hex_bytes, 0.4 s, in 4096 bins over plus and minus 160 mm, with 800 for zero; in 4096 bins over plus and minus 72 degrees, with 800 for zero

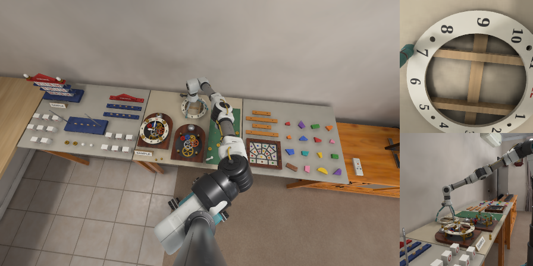R -58 1218 722, -2 100 -3, 57 4 82, 175, tips 0 -94 199, 100 57 187, -100 57 186. Base. Head -39 67. Camera 1228, 0 92 39, 100 0 0

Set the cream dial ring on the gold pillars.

8027F4716800800800000800800800800800800800800800800800800800800
